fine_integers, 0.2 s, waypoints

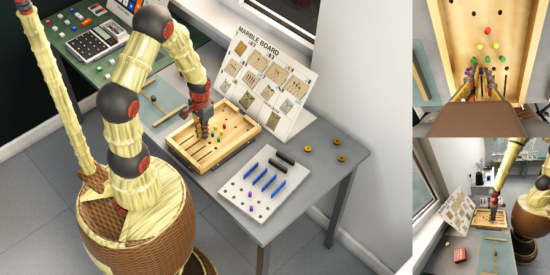R 417 94 40, 0 0 -100, -7 -100 0, 9. Camera -386 -840 1499, 42 48 -77, 71 -70 -5
41657,9435,3970,-31377,1076,-52,864

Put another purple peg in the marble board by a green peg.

41672,9465,3910,-31354,1081,-33,2480
